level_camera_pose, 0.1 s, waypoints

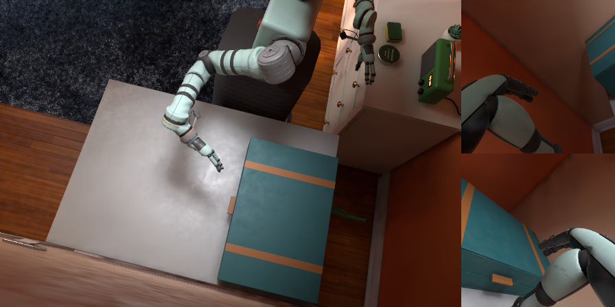R 16 1255 388, 30 91 -30, 64 -42 -64, 81, tips 13 -11 103, 17 89 104, 3 89 106. L 590 1226 735, 8 87 -48, -16 48 86, 81, tips 13 11 103, 18 -89 104, 3 -90 105. Base. Camera 1495, 6 95 31, 100 -7 0
R504814347530591470564458436081t500500500i500500500m500500500 L648806434508587452484548586081t500500500i500500500m500500500 B500500500

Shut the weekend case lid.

R504814347531590470564457436081i500499500 L647806434507588453484548586081 B500499500
